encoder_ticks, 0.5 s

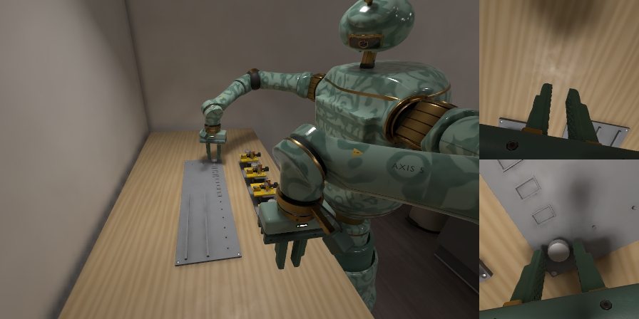R joints 104 48 -113 94 -113 83 -54, 522 -287 35, 0 0 -100, 97 -26 0, 33. L joints 125 73 -115 115 129 -103 -17, 429 365 147, 0 -1 -100, 100 0 0, 18. Torso joints 282. Base. Camera 567 620 495, -16 -87 -47, -99 17 1
3228,2598,768,3118,764,2998,1434,33,3467,2877,737,3362,3510,872,1857,18,282,0,0,2048

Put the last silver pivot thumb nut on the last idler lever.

3217,2597,767,3114,761,2987,1438,33,3467,2878,737,3362,3510,872,1857,18,282,0,0,2048
